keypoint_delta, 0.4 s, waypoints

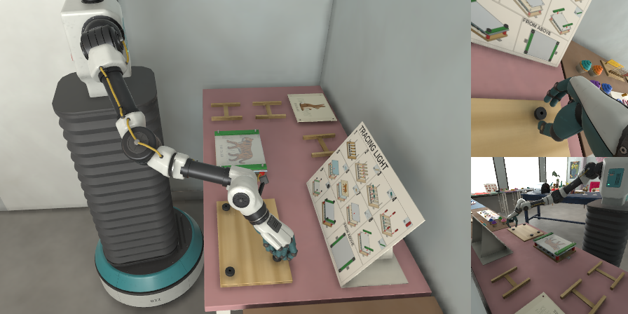R 124 855 646, 0 100 0, 90 0 -44, 36, tips 15 22 124, 24 72 125, 6 72 125, -9 40 66, -21 39 60. Base. Camera 906, 0 62 78, 100 -1 0

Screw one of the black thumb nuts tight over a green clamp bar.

R503523499494499502502500498t500500500i500500500m500500500r500500500l500499500 B500500500
